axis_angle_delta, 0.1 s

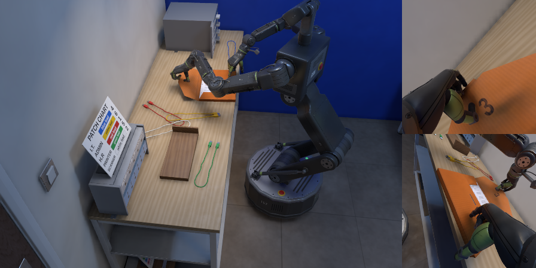R 449 -48 31, 1 4 -100, 32 95 4, 66, tips 15 -11 123, 16 96 126, 6 44 74, -10 40 66, -22 39 59. L 677 226 46, 3 13 -99, -93 -36 -7, 28, tips 16 -17 107, 16 -77 108, 6 -44 74, -10 -41 66, -22 -39 60. Base. Camera -575 1599 1351, 45 -56 -69, -80 -60 -4

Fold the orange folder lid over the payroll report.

right position: 0.0 -0.3 -0.9; rotation: -0.93 0.37 -0.08 2.1; gripper: 6.3; thumb: 0.0 0.0 0.0; index: 0.0 -0.6 0.1; middle: 0.0 0.0 0.0; ring: 0.0 0.0 0.0; little: 0.0 0.0 0.0
left position: 0.7 0.4 -2.6; rotation: -0.42 0.90 0.11 9.1; thumb: 0.0 0.0 0.0; index: 0.0 0.0 0.1; middle: 0.0 0.0 0.1; ring: 0.0 0.0 0.0; little: 0.0 0.1 0.0
